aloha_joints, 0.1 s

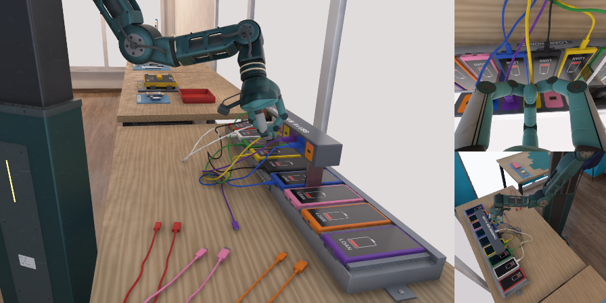R joints 83 25 79 -28 -89 -76, 123 -519 145, 24 -37 -90, 97 0 25, 13, tips 0 -10 136, 16 9 140, 13 -7 124. Torso joints 823. Base. Camera -693 -624 412, 90 25 -36, 28 -96 4
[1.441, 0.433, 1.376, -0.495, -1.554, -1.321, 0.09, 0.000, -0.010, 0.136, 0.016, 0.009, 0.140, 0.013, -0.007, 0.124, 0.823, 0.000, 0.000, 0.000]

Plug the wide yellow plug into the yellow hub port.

[1.441, 0.433, 1.375, -0.495, -1.554, -1.321, 0.00, 0.000, 0.001, 0.128, -0.006, -0.004, 0.122, 0.010, -0.006, 0.127, 0.823, 0.000, 0.000, 0.000]
